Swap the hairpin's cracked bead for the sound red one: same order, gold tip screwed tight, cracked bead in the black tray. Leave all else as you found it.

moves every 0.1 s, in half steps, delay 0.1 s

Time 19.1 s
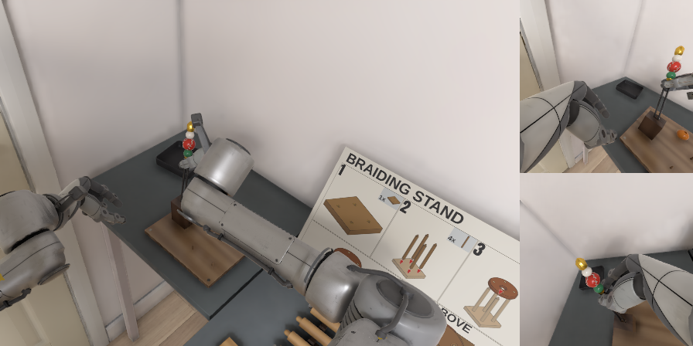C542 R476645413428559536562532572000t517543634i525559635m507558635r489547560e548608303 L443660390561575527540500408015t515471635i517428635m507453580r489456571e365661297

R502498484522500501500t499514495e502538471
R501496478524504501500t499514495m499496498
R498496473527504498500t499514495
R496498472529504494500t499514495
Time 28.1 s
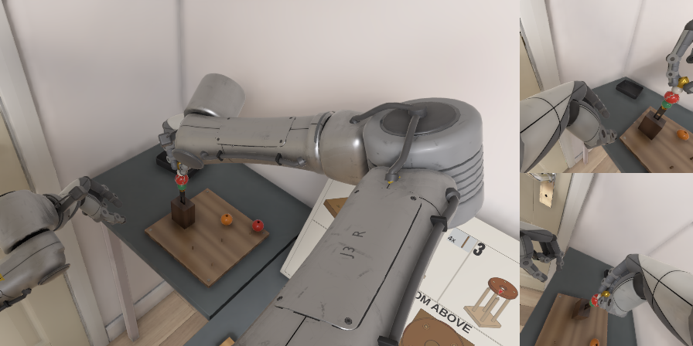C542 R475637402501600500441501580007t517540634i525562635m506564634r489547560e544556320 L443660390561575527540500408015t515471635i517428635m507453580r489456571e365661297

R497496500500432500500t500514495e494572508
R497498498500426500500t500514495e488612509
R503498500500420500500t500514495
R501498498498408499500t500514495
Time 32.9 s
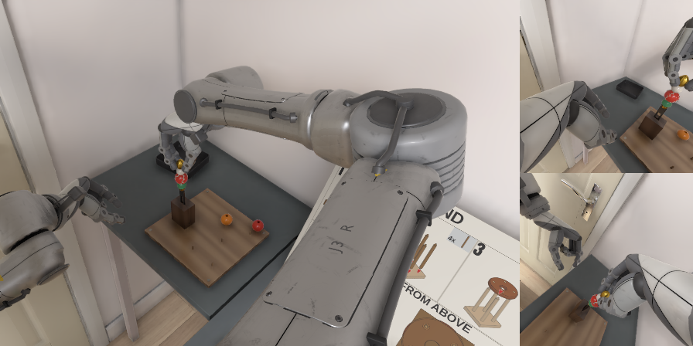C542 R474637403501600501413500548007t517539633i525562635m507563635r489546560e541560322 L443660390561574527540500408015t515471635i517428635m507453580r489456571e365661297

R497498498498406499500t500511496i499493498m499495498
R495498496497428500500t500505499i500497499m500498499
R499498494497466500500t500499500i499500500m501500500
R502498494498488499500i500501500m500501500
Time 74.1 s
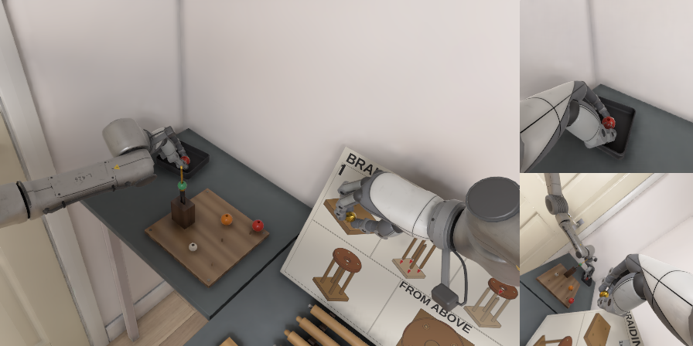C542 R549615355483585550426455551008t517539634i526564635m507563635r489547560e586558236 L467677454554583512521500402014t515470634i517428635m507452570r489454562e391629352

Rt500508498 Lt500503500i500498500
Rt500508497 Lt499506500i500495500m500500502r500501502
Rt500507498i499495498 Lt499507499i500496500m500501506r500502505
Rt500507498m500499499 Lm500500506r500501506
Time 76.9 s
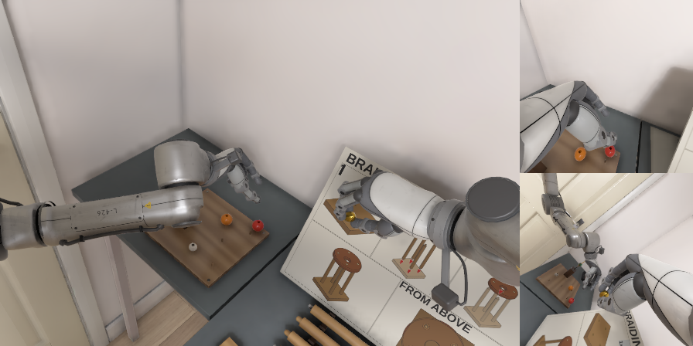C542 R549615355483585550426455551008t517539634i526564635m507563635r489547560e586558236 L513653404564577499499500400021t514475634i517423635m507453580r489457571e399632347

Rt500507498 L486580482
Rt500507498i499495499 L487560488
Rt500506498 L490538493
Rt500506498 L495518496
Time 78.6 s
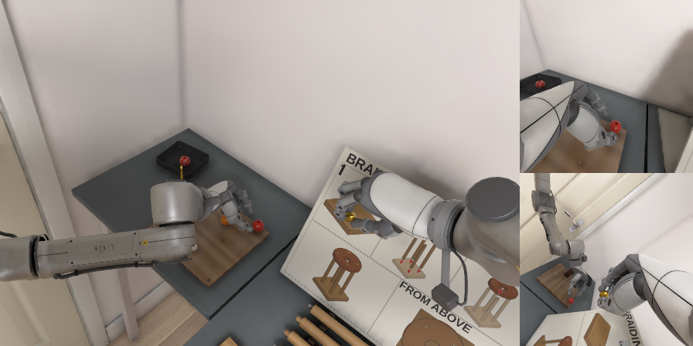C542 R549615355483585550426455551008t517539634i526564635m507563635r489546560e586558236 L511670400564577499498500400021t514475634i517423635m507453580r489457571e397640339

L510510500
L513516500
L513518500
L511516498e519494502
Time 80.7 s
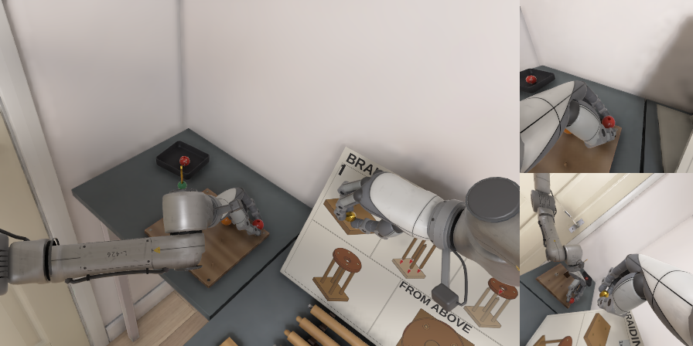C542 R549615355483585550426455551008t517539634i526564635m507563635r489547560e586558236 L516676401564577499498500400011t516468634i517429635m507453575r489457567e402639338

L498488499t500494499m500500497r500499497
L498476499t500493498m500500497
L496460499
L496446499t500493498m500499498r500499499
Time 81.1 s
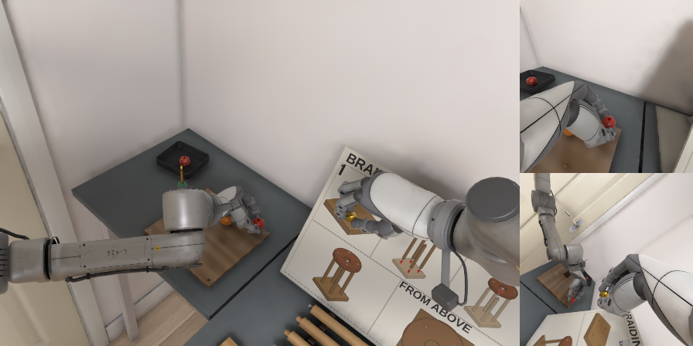C542 R549615355483585550426455551008t517539634i525564635m507563635r489547560e586558236 L516674401564577499498500400011t516468634i517429635m507452571r489456563e402639338

L496428499500496500500
L492412497500490500500e505480524
L490400497500486500500e500464540
L490396497500484500500e502452551
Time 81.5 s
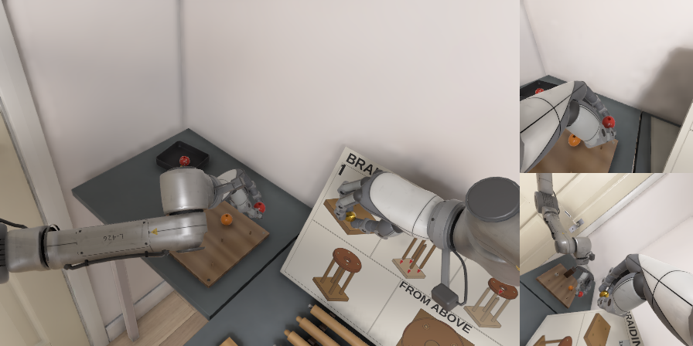C542 R549615355483585550426455551008t517539634i525564635m507563635r489547560e586558236 L515659401564577501502500400011t516468634i517429635m507452569r489455562e401637342

L487398498500482500500e503446552
L482404497500482500500e508456539
L471422498499486502500e503472522
L456444499499488502500
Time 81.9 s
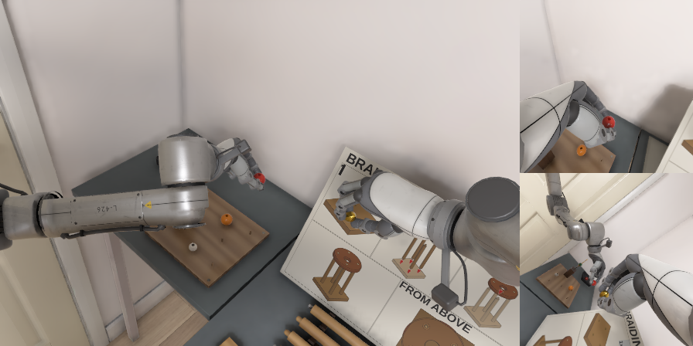C542 R549615355483585550426455551008t517539634i525564635m507563635r489547560e586558236 L513638401564576510515500401011t516468634i517429635m507451569r489455562e401627351

L433466503500486500500e476514495
L413486503500484500500e458528486
L400500503500482500500t500494499r500499499e442530487
L395506504500480500500e437526488
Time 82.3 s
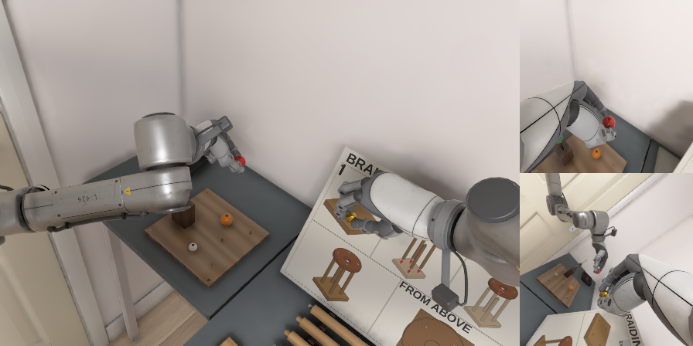C542 R549615355483585550426455551008t517539634i525564635m507563635r489547560e586558236 L500630401562577516525500403011t516468634i517429635m507451569r489455562e396629351

L400508503500482500500t500494499e438522486
L410506503500484500500t500493498e445518487
L432506501499488502500
L454504501499492502500
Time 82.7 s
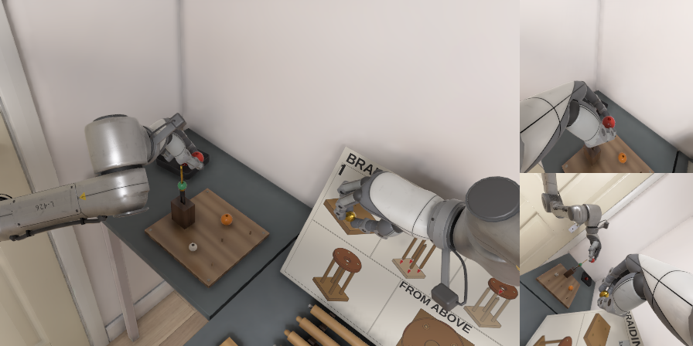C542 R548615355483585550426455551008t517539634i525564635m507563635r489547560e586558236 L479631403560576524537500407011t516468634i517429635m507451569r489454561e382634348

L477502500t500494498
Lt500494499
L496500499t500494499
Lt500493499
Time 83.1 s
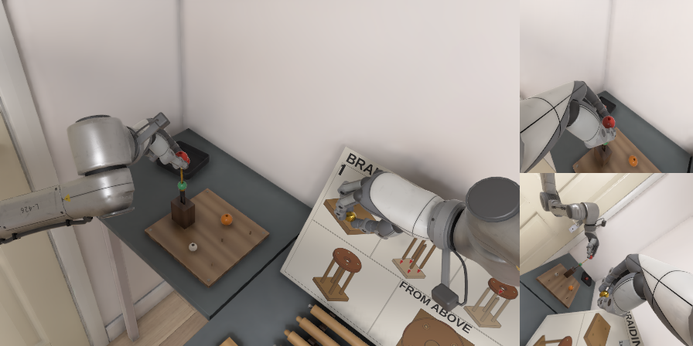C542 R549615355483585550426455551008t517539634i525564635m507563635r489547560e586558236 L473632403559577526540500408011t516468634i517429635m507451569r489454561e379636347

Lt500493498
Lt500493498
Lt500493498
L498500499t500494498
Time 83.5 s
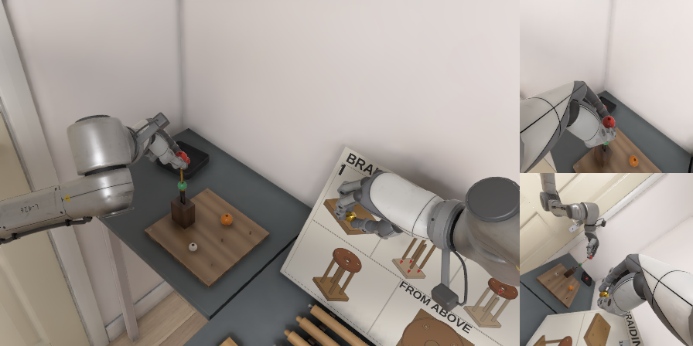C542 R549615355483585550426455551008t517539634i525564635m507563635r489547560e586558236 L473632403559577526540500408011t516468634i517429635m507451569r489454561e378636347

Lt500494498
Lt500494499
L497498498t500494499
Lt500493499
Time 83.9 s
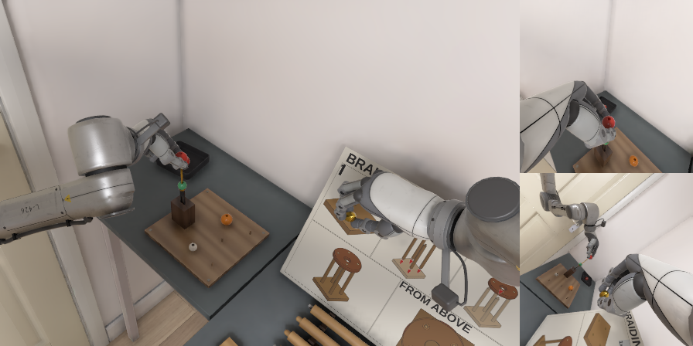C542 R549615355483585550426455551008t517539634i525564635m507563635r489547560e586558236 L473632403559577526540500408011t516468634i517429635m507451569r489454561e378636347

Lt500493498
L498500499t500493498
L500504497t500494498
L500510497t500494499
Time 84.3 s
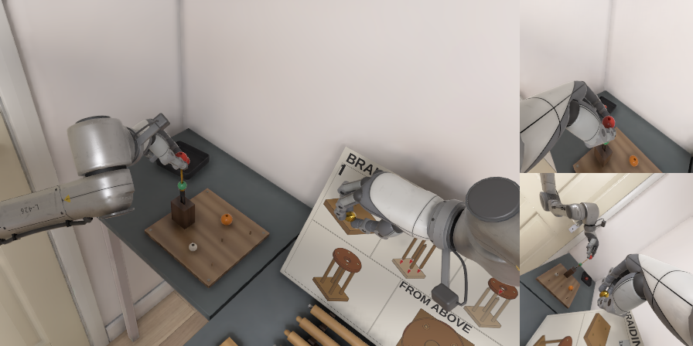C542 R549615355483585550426455551008t517539634i525564635m507563635r489547560e586558236 L473633403559577526540500408011t516468634i517429635m507451569r489454561e378636347

L497516498t500494499
L496522499t500493499
L497530500t500493498
L498540499t500493498e491510488
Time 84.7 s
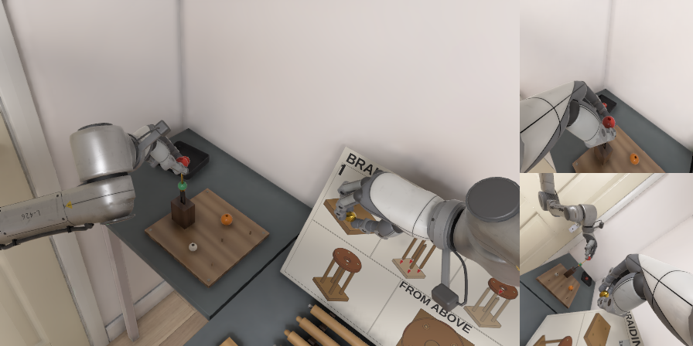C542 R549615355483585550426455551008t517539634i525564635m507563635r489547560e586558236 L473636403559577525540500408011t516468634i517429635m507451569r489454561e378637345

L497542498t500494498e490510487
L496534499t500494498e493508490
L498520499t500494499e496504495
L498508499t500494499
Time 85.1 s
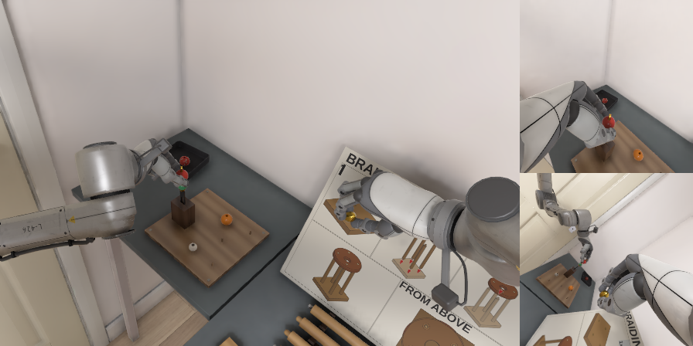C542 R549615355483585550426455551008t517539634i525564635m507563635r489547560e586558236 L473645403559577526540500408011t516468634i517429635m507451569r489454561e376640342

Lt500493499
Lt500493498
L497498498t500493498
Lt500496499i500504499
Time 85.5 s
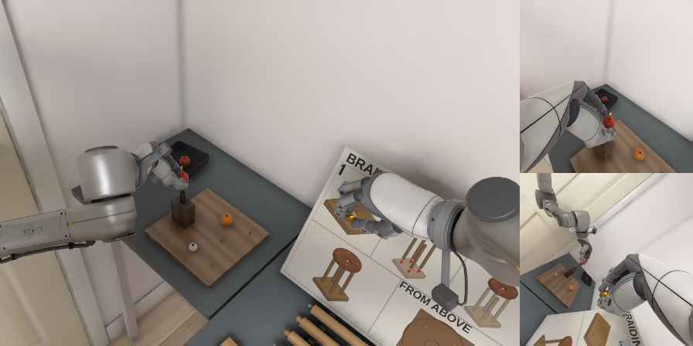C542 R549615355483585550426455551008t517539634i525564635m507563635r489547560e586558236 L473646403559577526540500408011t516468634i517429635m507451569r489454561e375640342

Lt500499500i500501500
Lt500501500i500499500
hold
Lt500501500i500499500
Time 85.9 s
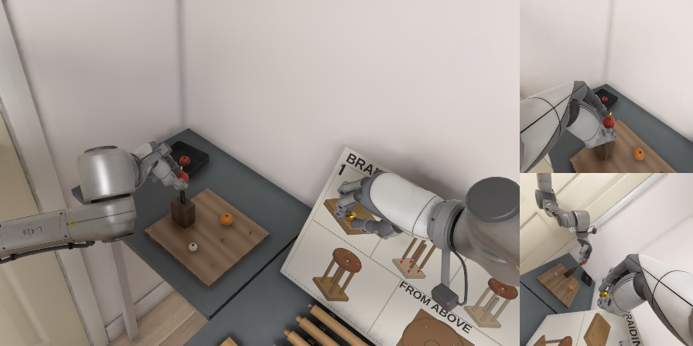C542 R549615355483585550426455551008t517539634i525564635m507563635r489547560e586558236 L473646403559577526540500408013t515469634i517428635m507451569r489454561e375640342

Lt500501500i500499500
Lt499504500i500496500
Lt499506500i500495500m500501504r500501504
Li500497500m500500506r500501506
Lm500500507r500501506
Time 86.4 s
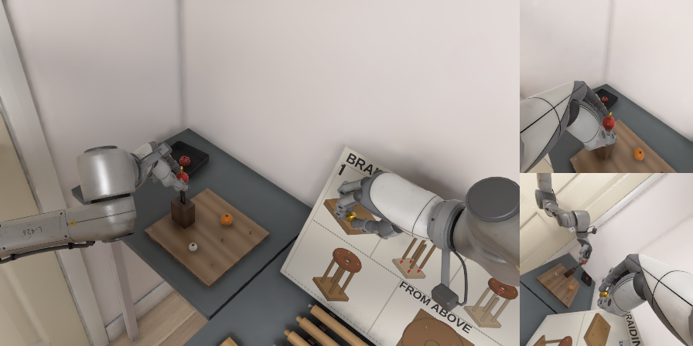C542 R549615355483585550426455551008t517539634i525564635m507563635r489547560e586558236 L473646403559577526540500408020t515474634i517423635m507452572r489455564e375640342

L492496497m499500506r500501505
L483492492m499501505r500501504
L471486486m500500502
L458482479i499500500m500500501
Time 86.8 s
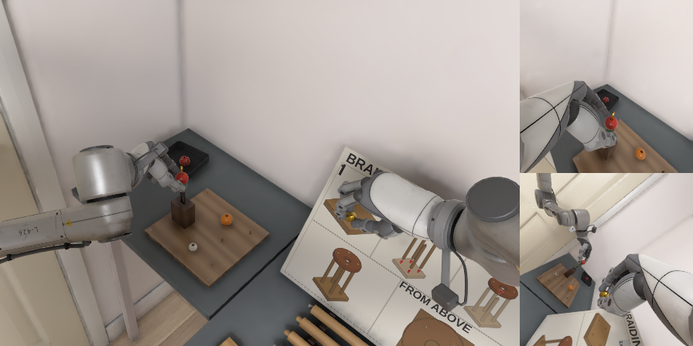C542 R549615355483585550426455551008t517539634i525564635m507563635r489547560e586558236 L471645402559577526540500408021t514475634i517423635m506453579r489456570e374640342

L459486472t500497500i499502500m500500501
L480500467t500498500
L506518459501502498500t501494499i501506499m500500499r500500499e497514480
L528540449504506495500t500498500i500502500m500500501r500501500e503522472
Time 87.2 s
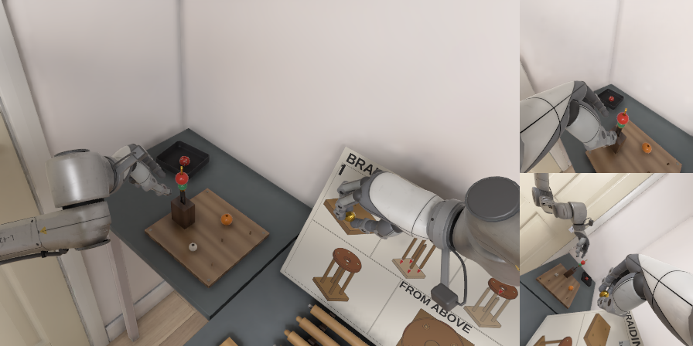C542 R548615355483585550426455551008t517539634i525564635m507563635r489547560e586558236 L466644396559577526540500408019t515473634i516424635m507453580r489456571e369642338

L541556441503508492500i500502500m500500501e508528463
L543570442501506496500t500495499i500505499m500500498r500500498e515530456
L533578452t500501500i499500500m500499500r500500501e516526459
L520580470t500501500i500499500m500500501r500500501e506520465
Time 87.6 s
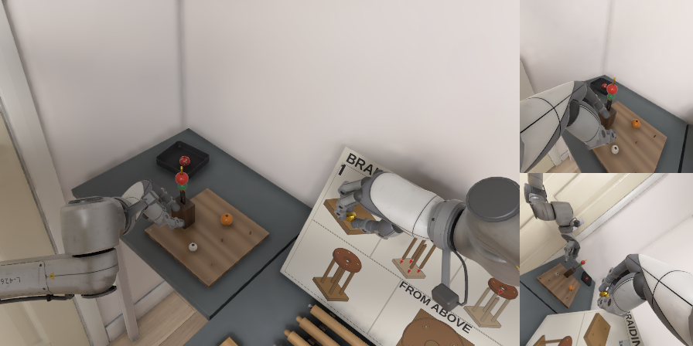C542 R549615355483585550426455551008t517539634i525564635m507563635r489547560e586558236 L474657384562574524536500407012t515469634i517429635m507453579r489457570e370648331

L508570486e498514476
L501552496
L498530499
L496512499
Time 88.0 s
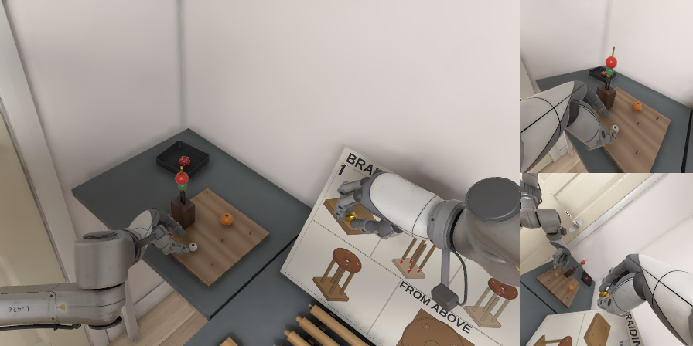C542 R549615355483585550426455551008t517539634i525564635m507563635r489547560e586558236 L477671381562574524536500407015t515471634i517427635m507453580r489457571e371651325

hold
hold
hold
L503504502
L509510504
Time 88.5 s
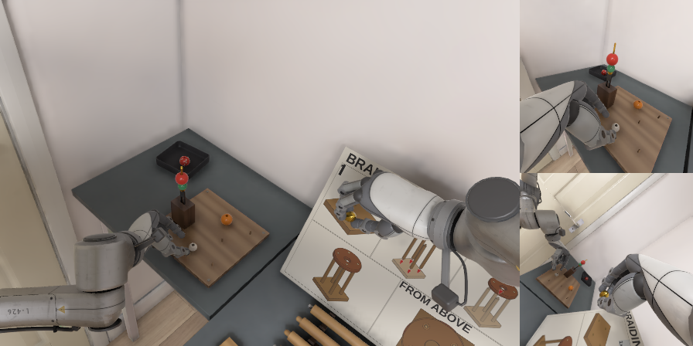C542 R549615355483585550426455551008t517539634i525564635m507563635r489547560e586558236 L476672381562574524536500407015t515471634i517427635m507453580r489457571e370652324

L514514505
L515516504
L515514504
L510512503
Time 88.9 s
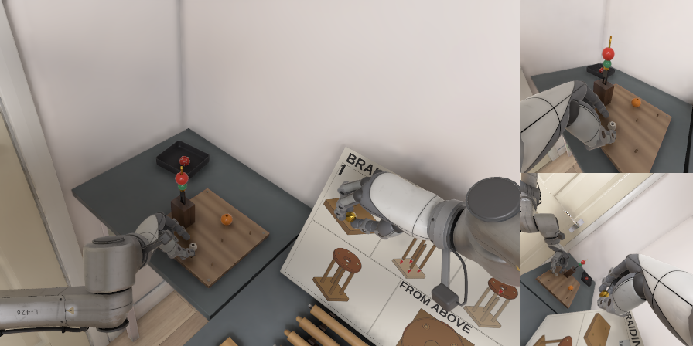C542 R549615355483585550426455551008t517539634i525564635m507563635r489547560e586558236 L479675383562574524536500407015t515471634i517427635m507453580r489457571e373652324

L503506502
hold
Lt500501501
hold
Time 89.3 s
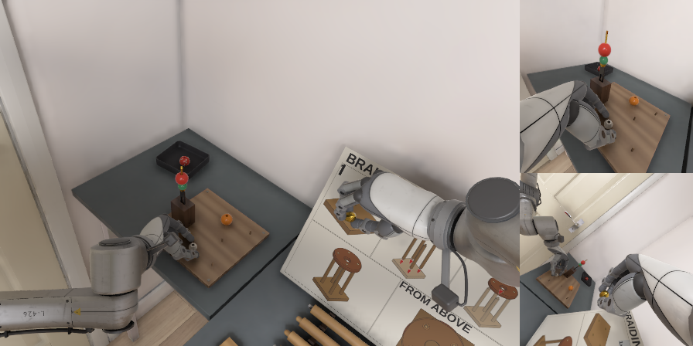C542 R548615355483585550426455551008t517539634i525564635m507563635r489547560e586558236 L481676383563574524536500407015t515471634i517427635m507453580r489457571e375652324

Lt500497500i499504500
Lt501496500
Li500504500
Lt501496500i501504500
Lt501496500i501504500
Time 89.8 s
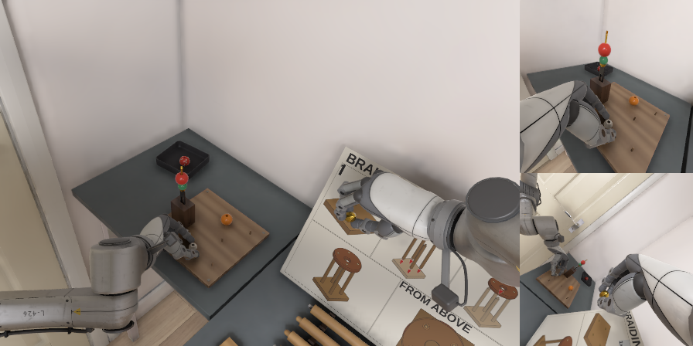C542 R549615355483585550426455551008t517539634i525564635m507563635r489547560e586558236 L481676383563574524536500407011t515469634i516430635m507453580r489457571e375652324

Lt501495500i500504500
Lt501495500i500504500
Lt501494500i500499500
Lt501494500i500499500
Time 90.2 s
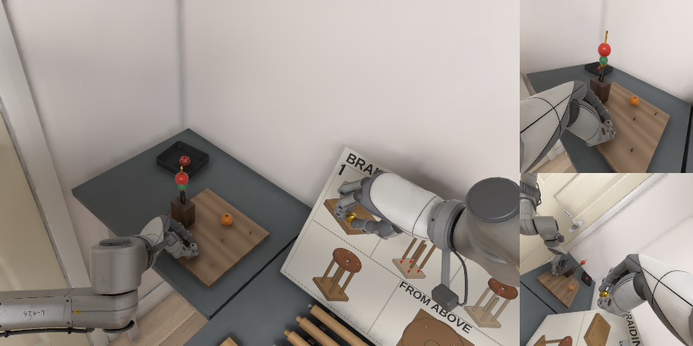C542 R549615355483585550426455551008t517539634i525564635m507563635r489547560e586558236 L481676383563574524536500407007t516466635i517434636m507453580r489457571e375652324

Rt500507498i499495498 Lt501494500
Rt500507498 Lt500496499i500505499m500500499
Rt500507498 Lt500493497i501510497m500500497r500500497
Rt500507498 Lt500493497m500500496
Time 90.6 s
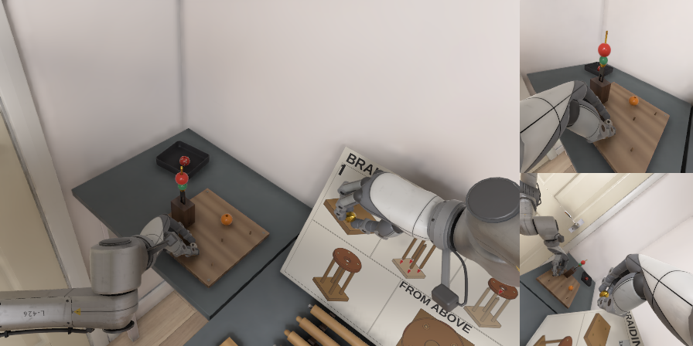C542 R549615355483585550426455551008t517539634i525564635m507563635r489547560e586558236 L481676383563574524536500407004t516463635i517433636m507453580r489457571e375652324

Rt500507498 Lt501491497r500500497
Rt500508498 Lt501491497i501508498m500500497r500500497
Rt500508498 Lt501491498m500500497r500500497
Rt500508498 Lt500491498m500500497r500500497
Rt500507498 Lt500491498m500500497r500499497
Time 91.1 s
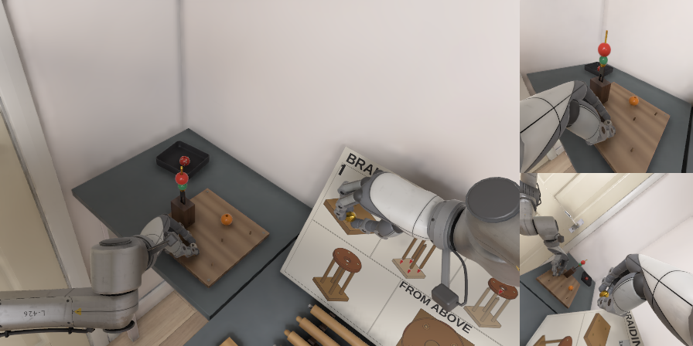C542 R549615355483585550426455551008t517539634i525564635m507563635r489547560e586558236 L481676383563574524536500407003t516463634i517435635m507453575r489457566e375652324

Rt500507498 L497500500
Rt500507498 L497490500t500491498m500500497r500499498e500496510
Rt500508498 L498474499e502494514
Rt500508498 L496444499t500492498i501507498r500499499e504490518
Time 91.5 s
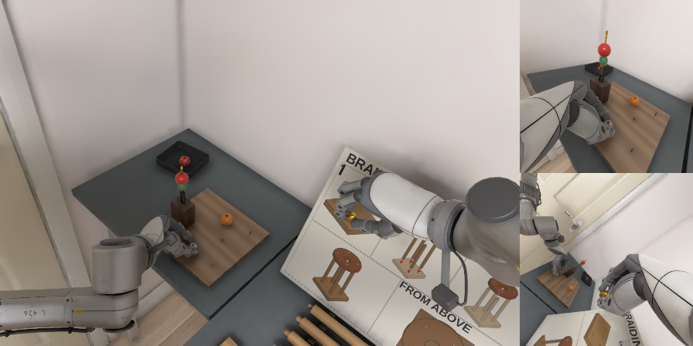C542 R549615355483585550426455551008t517539634i525564635m507563635r489547560e586558236 L481676383562574524536500407003t516463635i517435635m507452572r489456563e375652325

Rt500508498 L494420498t500494498i501505499r500499501e506488522
Rt500507498 L491404498t500494498m500500501e510484527
Rt500507498 L490396500t500494499m500500502r500500502e514480531
Rt500508498 L490392500t500494498i501507498e519478534
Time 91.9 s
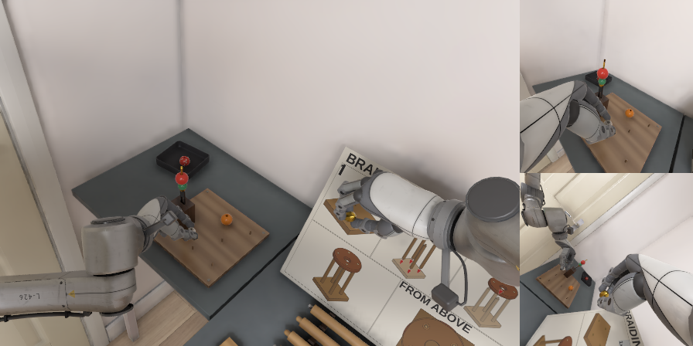C542 R549615355483585550426455551008t517539634i525564635m507563635r489547560e586558236 L480660383562574524536500407004t516463635i517434636m507452571r489455563e376649329

Rt500508498 L489394502t500493498e522476537
Rt500508498 L488406506t500492498i501508498e522476537
Rt500508497 L488422513t500492498i501509498m500500499r500500499e518476533
Rt500507498 L486448529t500493498i501508498m500500498e506476532
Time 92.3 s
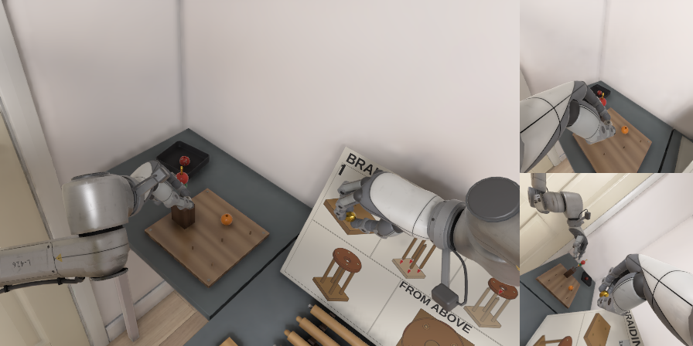C542 R549615355483585550426455551008t517539634i525564635m507563635r489547560e586558236 L478639384563574524536500407003t516463635i517435636m507453572r489455564e380644336

Rt500507498 L484472548t500495498i501505498m500500499
Rt500507498 L481492566t500494498m500500501r500500501
Rt500508498 L479504572t500494498
Rt500508498 L483508557t500494499i500505499m500500502
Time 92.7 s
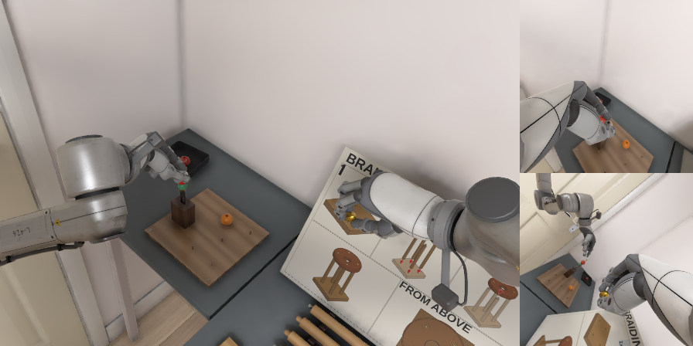C542 R549615355483585550426455551008t517539634i525564635m507563635r489547560e586558236 L475632394562575524536500407004t516464634i517435635m507453571r489455564e379640342

Rt500508498 L488506536e486488512
Rt500508497 L492500517t500493498i501507498
Rt500507498 Lt500495498i501506498
Rt500507498i499495499 Lt500495498
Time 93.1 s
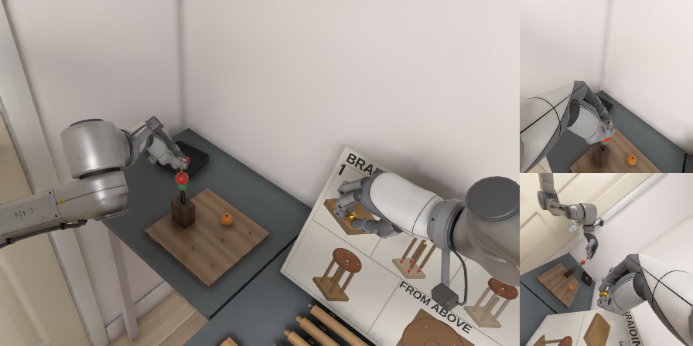C542 R549615355483585550426455551008t517539634i525564635m507563635r489547560e586558236 L473633403562574524536500407004t516463635i517435636m507453573r489455564e376637344

Rt500507498 Lt500494499
Rt500508497 L498500499t500494499r500501501
Rt500507497 L498502499
Rt500507498 L500502497
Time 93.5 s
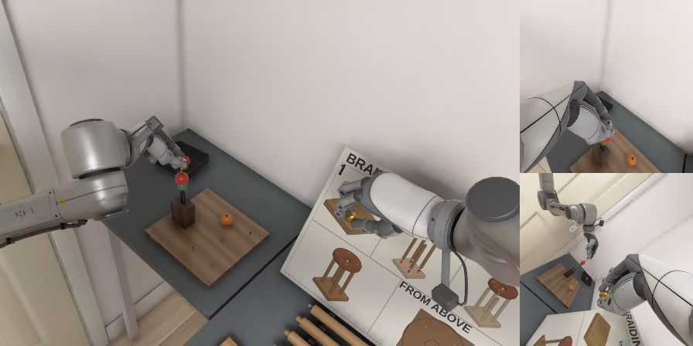C542 R549615355483585550426455551008t517539634i526564635m507563635r489547560e586558236 L473633403562574524536500407004t516464635i517435635m507453573r489455565e376638344

Rt500507498 L500506497
Rt500507498 L498512499
Rt500508498 L496518499
Rt500508498 L497520498
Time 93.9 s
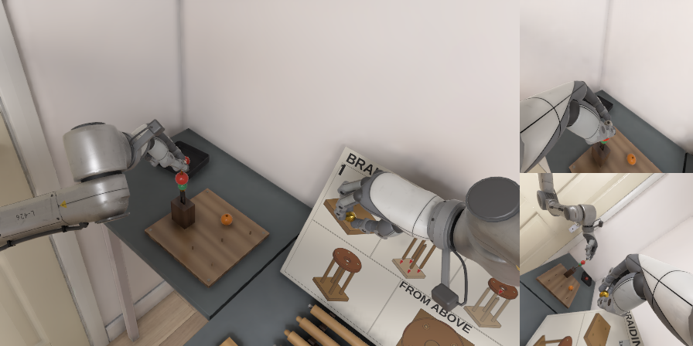C542 R549615355483585550426455551008t517539634i526564635m507563635r489547560e586558236 L474635403562574524536500407004t516464635i517435635m507453573r489456565e376638344

Rt500508498 L498518499
Rt500507497 L498516499
Rt500507497 L497510498
Rt500507498
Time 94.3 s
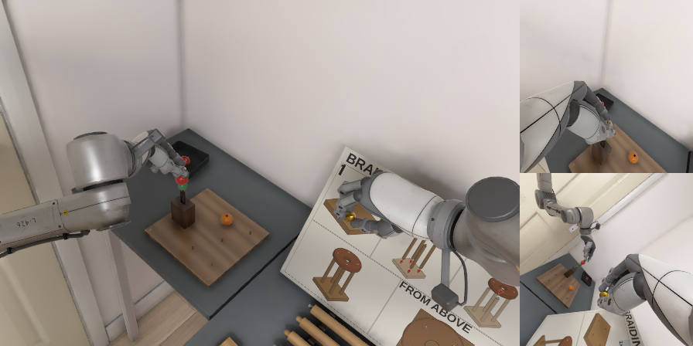C542 R549615355483585550426455551008t517539634i526564635m507563635r489547560e586558236 L474639403562574524536500407004t516464635i517435635m507453573r489456565e375640342

Rt500507498
Rt500507498
Rt500508498 Lt500495499i500504499
Rt500508498 Lt500498500i500501500
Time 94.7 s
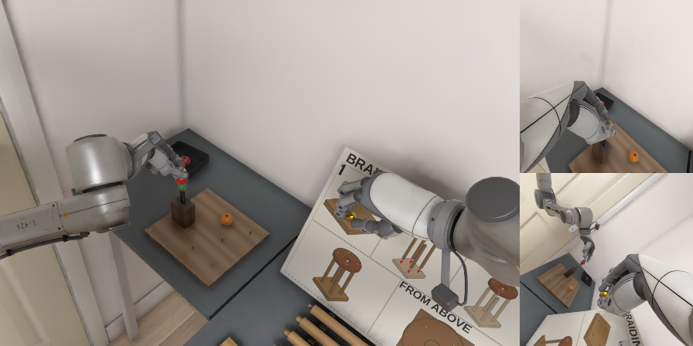C542 R549615355483585550426455551008t517539634i526564635m507563635r489547560e586558236 L474640403562574524536500407004t516464635i517435635m507453573r489456565e375640341

Rt500507498 Lt500501500i500499500
Rt500507498
Rt500507498 Lt500501500i500499500
Rt500507498 Lt500501500i500499500
Rt500507498 Lt500503500i500497500
Rt500507498 Lt499507500i500493500m500500502r500500502
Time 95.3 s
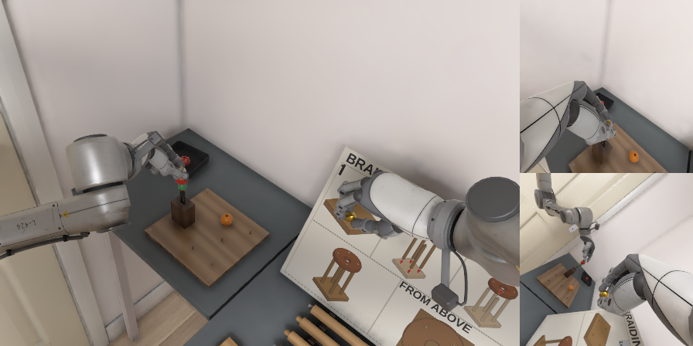C542 R549615355483585550426455551008t517539634i526564635m507563635r489547560e586558236 L474640403562574524536500407007t516466635i517433636m507452573r489456565e375640341

Rt500507498 Lt499506499i499494500r500501504
Rt500507498 Li499497500m500500502r500501504
Rt500507498 Lm499500502r500500503
Rt500507498 Lm499500502r500500502
Rt500507498 L496498499t500499500m500500502
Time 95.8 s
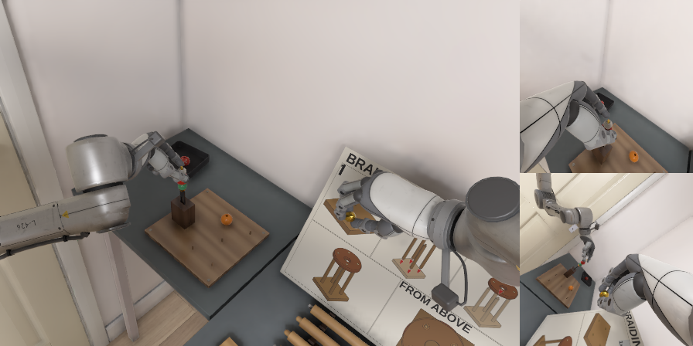C542 R549615355483585550426455551008t517539634i526564635m507563635r489547560e586558236 L474640403562574524536500407016t515472634i516427636m507453576r489456570e375640341

Rt500507498 L486494495m500500502
R496498499t500507498 L473488490m500500502
R485498506497500500500t500507498 L456484482m500500502e464500498
R471500516496500499500t500507498 L442488477m500500502e450502493
